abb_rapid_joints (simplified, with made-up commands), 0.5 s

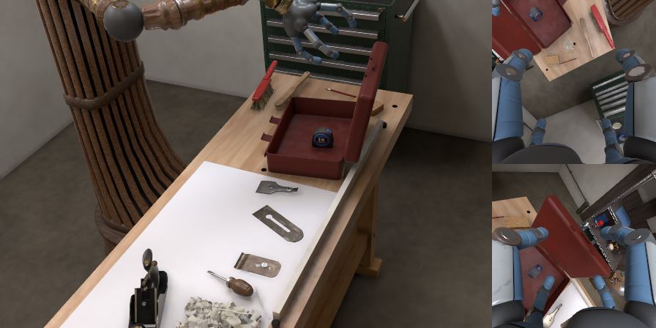R joints 35 84 -90 94 48 -54 141, 927 -65 397, 71 26 -65, 33 -94 -1, 134, tips 0 -77 179, 78 0 179, 0 77 179, -78 0 179. L joints -35 107 88 75 -105 -96 -24, 796 267 539, 1 -1 -100, -95 -30 0, 195, tips 0 110 179, 110 0 179, 0 -110 179, -110 0 179. Torso joints 538. Camera 1498 -1628 1215, -41 68 -61, 89 45 -9
T_ROB_R: MoveAbsJ [35.4,84.1,-90.3,93.8,48.0,-53.7,141.2], v10, fine, tool0;
T_ROB_R: g_MoveTo 134.2;
T_ROB_R: Set_thumb [0.0,-77.0,178.7];
T_ROB_R: Set_index [77.7,0.1,178.9];
T_ROB_R: Set_middle [0.1,76.8,178.9];
T_ROB_R: Set_ring [-77.9,0.4,179.1];
T_ROB_L: MoveAbsJ [-35.0,107.3,88.0,75.4,-105.3,-96.2,-24.0], v10, fine, tool0;
T_ROB_L: g_MoveTo 195.4;
T_ROB_L: Set_thumb [0.0,109.7,178.8];
T_ROB_L: Set_index [109.7,0.0,178.8];
T_ROB_L: Set_middle [0.0,-109.8,178.8];
T_ROB_L: Set_ring [-109.8,0.0,178.8];
Set_torso [538.5];

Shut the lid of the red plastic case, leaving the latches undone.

T_ROB_R: MoveAbsJ [27.0,85.8,-88.5,75.1,53.4,-44.7,131.3], v300, fine, tool0;
T_ROB_R: g_MoveTo 134.5;
T_ROB_R: Set_index [77.8,0.1,178.9];
T_ROB_R: Set_middle [0.1,76.9,179.0];
T_ROB_R: Set_ring [-78.1,0.4,179.1];
T_ROB_L: MoveAbsJ [-35.2,107.4,87.9,75.7,-105.4,-96.2,-24.1], v10, fine, tool0;
Set_torso [537.2];
